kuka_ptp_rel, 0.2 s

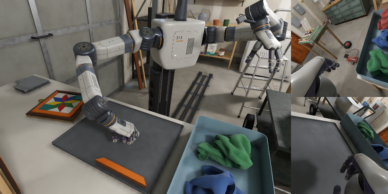R joints 56 80 -74 82 125 -66 -88, 454 -463 50, 0 0 -100, 26 97 -1, 19, tips 17 23 107, 17 70 108, 7 44 74, -10 40 66, -22 39 59. L joints 102 38 -73 112 72 -98 70, 525 113 359, 0 0 -100, -100 0 0, 96, tips 15 12 123, 21 -106 124, 4 -106 125, -13 -107 122, -28 -104 102. Torso joints 686. Base. Camera 986 -602 608, -79 34 -52, 38 93 3

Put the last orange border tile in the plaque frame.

R: PTP_REL {A1 -1.36, A2 2.14, A3 0.02, A4 2.79, A5 -0.75, A6 9.59, A7 11.19}
R: GRIP(19.4)
